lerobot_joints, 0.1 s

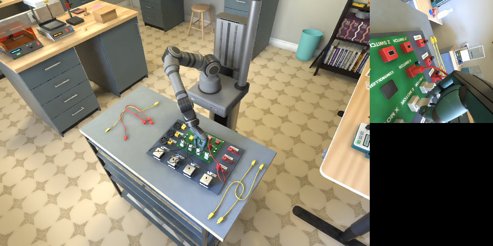R joints -145 -60 -103 99 -47 32 -55, 512 245 910, 40 5 -92, -8 100 2, 6, tips 12 26 104, 13 51 105, 5 38 53. Torso joints 506. Base. Camera 1014 614 1758, -51 -45 -73, -62 78 -5
{"j1.pos": -144.6, "j2.pos": -59.8, "j3.pos": -102.8, "j4.pos": 99.3, "j5.pos": -46.8, "j6.pos": 31.8, "j7.pos": -55.3, "grip.pos": 7, "thumb_x.pos": 12.4, "thumb_y.pos": 26.1, "thumb_z.pos": 103.9, "index_x.pos": 13.1, "index_y.pos": 50.9, "index_z.pos": 104.8, "middle_x.pos": 5.2, "middle_y.pos": 37.7, "middle_z.pos": 53.0, "t1.pos": 506.3, "forward.pos": 0.0, "left.pos": 0.0, "turn_left.pos": 0.0}

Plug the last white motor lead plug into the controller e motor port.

{"j1.pos": -148.0, "j2.pos": -63.9, "j3.pos": -102.0, "j4.pos": 91.1, "j5.pos": -42.1, "j6.pos": 42.1, "j7.pos": -57.0, "grip.pos": 0, "thumb_x.pos": 14.4, "thumb_y.pos": 42.1, "thumb_z.pos": 98.9, "index_x.pos": 16.1, "index_y.pos": 35.8, "index_z.pos": 99.7, "middle_x.pos": 5.2, "middle_y.pos": 37.7, "middle_z.pos": 52.9, "t1.pos": 506.1, "forward.pos": 0.1, "left.pos": 0.0, "turn_left.pos": 0.0}
